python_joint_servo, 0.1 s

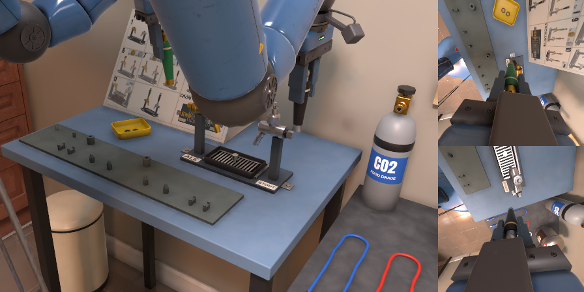R joints -6 27 90 0 -112 -77, 594 -161 1079, 9 1 -100, 99 -12 9, 27. L joints -6 27 94 0 -112 77, 599 160 1099, 15 -2 -99, 93 -33 15, 27. Torso joints 831. Base. Camera -143 -435 1360, 76 46 -46, 54 -84 4
right.servo_j([-0.105, 0.474, 1.573, 0.000, -1.959, -1.345])
right.gripper.move(0.027)
left.servo_j([-0.106, 0.467, 1.645, 0.002, -1.959, 1.343])
left.gripper.move(0.027)
torso.move(0.831)
base.move(0.000, 0.000, 0.000)

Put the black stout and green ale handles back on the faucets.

right.servo_j([-0.139, 0.510, 1.588, -0.002, -1.953, -1.672])
right.gripper.move(0.000)
left.servo_j([-0.155, 0.529, 1.609, -0.001, -1.960, 1.710])
left.gripper.move(0.000)
